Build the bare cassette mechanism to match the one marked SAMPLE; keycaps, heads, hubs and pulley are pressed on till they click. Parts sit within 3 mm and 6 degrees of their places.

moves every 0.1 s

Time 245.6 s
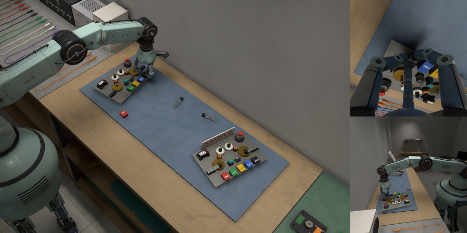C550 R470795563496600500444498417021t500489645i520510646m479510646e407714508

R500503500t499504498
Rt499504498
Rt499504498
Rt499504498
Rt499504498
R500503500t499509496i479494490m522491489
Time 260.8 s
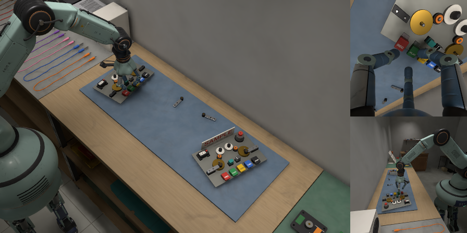C550 R453785538504600505545494589039t500472646i524514646m476514647e392670495

R537501548502473494500
R537501548502469493500
R536501547502467492500
R537501548502468492500
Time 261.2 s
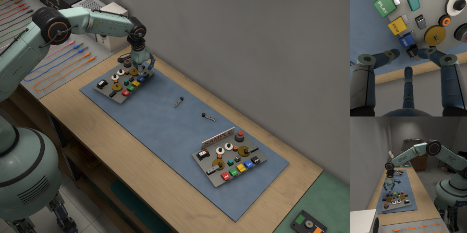C550 R469785559509599510499490599039t500472646i524514646m476514647e400687503

R534502544501474493500
R529503537501480494500
R519505525501487495500
R510508514501493497500
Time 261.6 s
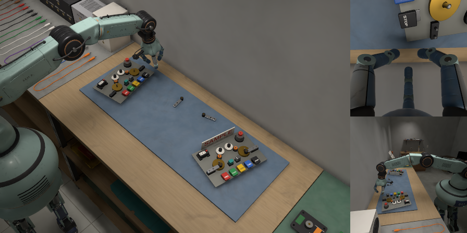C550 R480787573513598514473490596039t500472646i524514646m476514647e406709508

R505506506501497498500
R502503502
hold
hold
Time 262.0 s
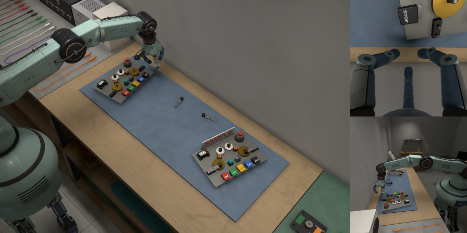C550 R480788573514598514471490595039t500472646i524514646m476514647e407713509

B498500500
B492500500
R501500500 B482500500
B470500500
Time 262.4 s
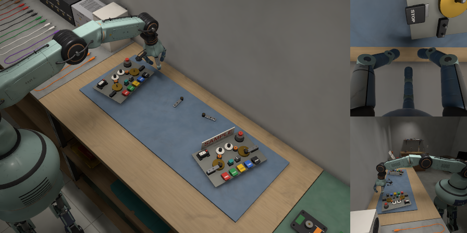C550 R484788571514598514471490595039t500472646i524514646m476514647e409713506

B460501500
B453501500
B445501501
B439500501
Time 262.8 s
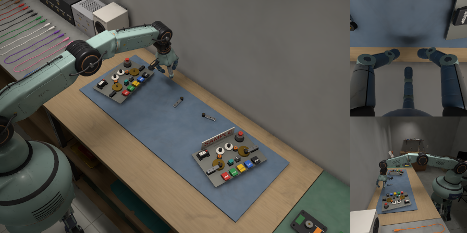C550 R499788555514598514471490595039t500472646i524514646m476514647e423713492

B436500500
B433501500
B433501500
B434501500
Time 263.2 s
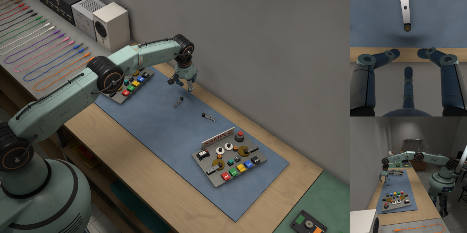C550 R520788534514598515471490595039t500472646i524514646m476514647e444713472

B436501500
B440500501
B446500501
B452500500
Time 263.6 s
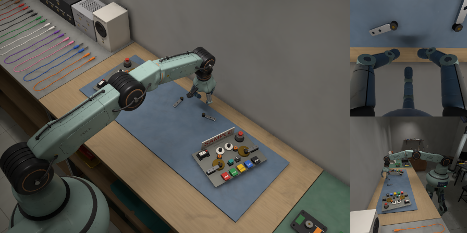C550 R538788516514598515471490595039t500472646i524514646m476514647e462713453

B461501500
B470501500
B480500500
B491500500
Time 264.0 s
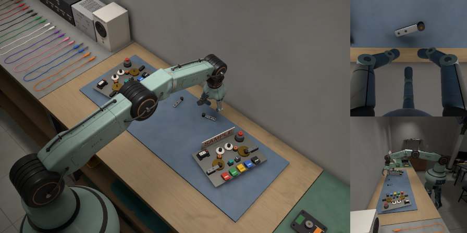C550 R547788508514598515471490595039t500472646i524514646m476514647e472713443

hold
hold
hold
hold
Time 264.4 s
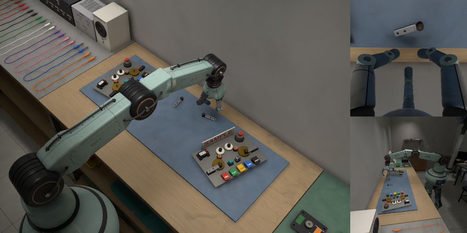C550 R546788509514598514471490595039t500472646i524514646m476514647e472713443

hold
hold
hold
Rt500508500i493496500m507496500
Rt500511500i490495500m510494500
